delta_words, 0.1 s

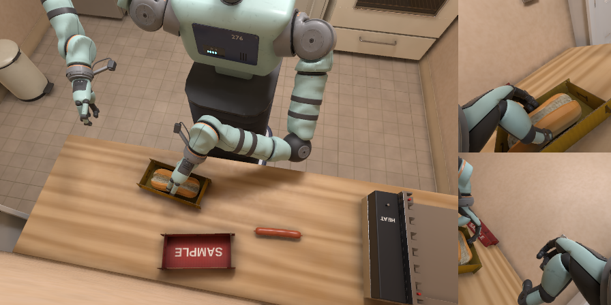R -371 651 402, 9 82 -56, 13 -57 -81, 29, tips 13 11 90, 13 68 91, 5 37 62. L -169 799 287, -35 94 4, 34 9 94, 47, tips 13 -10 105, 18 -69 105, 3 -69 106. Camera 1703, -1 90 43, 100 1 0

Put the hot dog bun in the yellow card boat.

R close 1t500500500i500500500m500500500 L right 2 up 10 tipaway 0 open 10t500505500i500495500m500496500
